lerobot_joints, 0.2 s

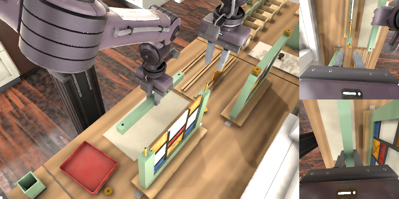R joints 84 1 -118 100 -63 -11 98, 319 42 192, 0 0 -100, 100 0 0, 23. L joints 110 37 -116 110 -71 10 72, 446 151 352, 0 0 -100, -100 -1 0, 28. Torso joints 946. Base. Camera 615 -325 766, -41 48 -77, 76 65 0
{"right_j1.pos": 84.0, "right_j2.pos": 0.6, "right_j3.pos": -118.0, "right_j4.pos": 99.6, "right_j5.pos": -63.0, "right_j6.pos": -10.7, "right_j7.pos": 98.2, "right_grip.pos": 21, "left_j1.pos": 109.9, "left_j2.pos": 36.6, "left_j3.pos": -116.4, "left_j4.pos": 110.4, "left_j5.pos": -71.0, "left_j6.pos": 9.7, "left_j7.pos": 72.2, "left_grip.pos": 25, "t1.pos": 946.1, "forward.pos": 0.0, "left.pos": 0.0, "turn_left.pos": 0.0}

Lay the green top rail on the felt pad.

{"right_j1.pos": 77.5, "right_j2.pos": -3.5, "right_j3.pos": -121.6, "right_j4.pos": 96.5, "right_j5.pos": -60.4, "right_j6.pos": -16.0, "right_j7.pos": 99.5, "right_grip.pos": 0, "left_j1.pos": 106.1, "left_j2.pos": 27.7, "left_j3.pos": -114.5, "left_j4.pos": 106.7, "left_j5.pos": -69.6, "left_j6.pos": 8.5, "left_j7.pos": 78.0, "left_grip.pos": 25, "t1.pos": 946.7, "forward.pos": -0.1, "left.pos": 0.1, "turn_left.pos": 0.0}
